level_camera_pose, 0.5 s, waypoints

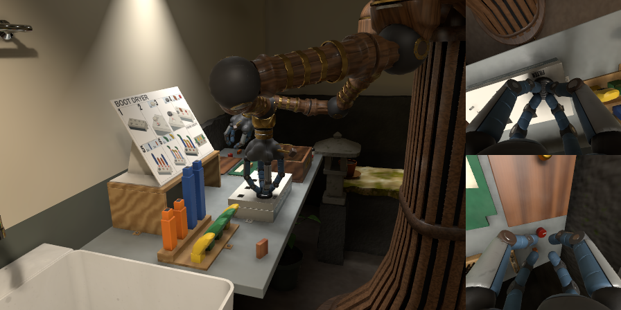R -6 472 1850, -36 88 30, -29 -41 86, 37, tips 0 -29 179, 28 0 179, 0 29 179, -28 0 179. L 93 456 1145, 0 100 0, 12 0 -99, 19, tips 0 20 178, 19 0 178, 0 -19 177, -20 0 178. Base. Camera 555, -1 28 96, 100 3 0
R498618712464588530471459586037t500500500i500500500m500500500r500500500 L523614536500600500512500401019t500500500i500500500m500500500r500500500 B500500500

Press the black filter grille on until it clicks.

R498618712464588530471459586038 L523617536500600500512500401029t500504502i506500502m500494503r495500503
